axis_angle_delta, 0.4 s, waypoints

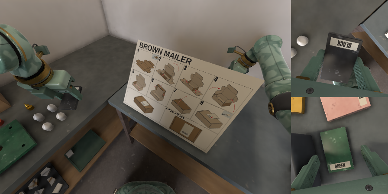R 650 -427 44, 14 30 -94, 84 -54 -4, 78. L 430 270 159, 23 0 -97, 0 -100 0, 54. Base. Head 0 52. Camera 185 0 466, 62 0 -78, 0 -100 0

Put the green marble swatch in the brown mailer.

right position: 0.1 0.1 -2.7; rotation: -0.49 -0.85 -0.19 0.2
left position: 0.0 0.0 0.0; rotation: -0.13 -0.99 0.06 0.2; gripper: 4.4
base: 0.0 0.0 0.0
head: -0.8 0.3
